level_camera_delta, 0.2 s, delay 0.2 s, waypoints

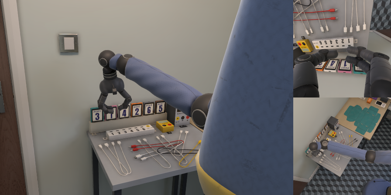R -131 440 1119, 11 97 20, -97 16 -21, 21, tips 0 -23 158, 15 21 160, -15 21 160. Base. Camera 602, 1 31 95, 100 -4 0

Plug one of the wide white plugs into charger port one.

R473528481487485504501t500500501i500500500m500500500 B500501500
